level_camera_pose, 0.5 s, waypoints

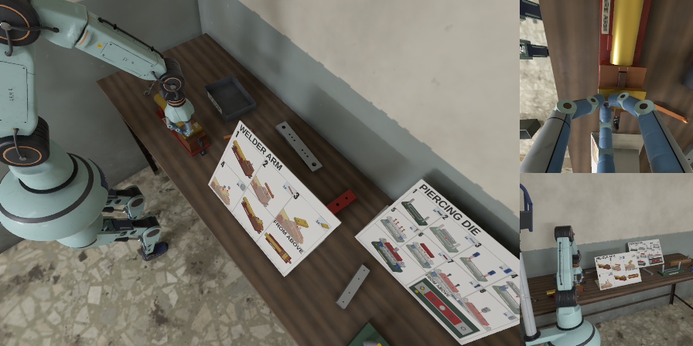R -228 824 622, -1 100 0, 97 1 23, 8, tips 0 -12 146, 10 6 146, -11 5 146. Base. Camera 930, 5 88 48, 100 -6 0
R443706405499600500597501523008t500500500i500500500m500500500 B500500500

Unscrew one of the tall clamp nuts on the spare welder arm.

R443706406500600499517501598000t500509496i488493493m514495493
